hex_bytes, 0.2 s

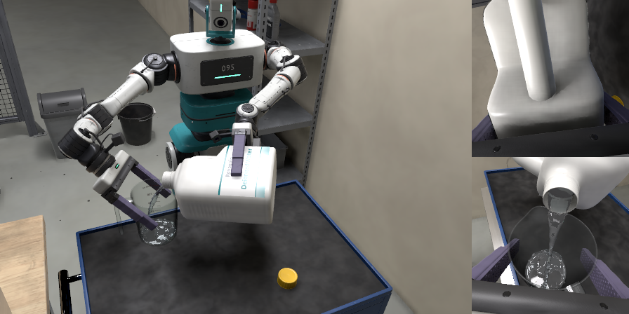R -170 697 780, 74 67 -10, -13 0 -99, 115. L 32 589 733, -8 22 -97, 14 97 21, 117. Camera 791, 2 56 83, 100 -4 0

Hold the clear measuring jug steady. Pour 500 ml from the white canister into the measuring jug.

8008008008008008002D78047EF8048057F1812296
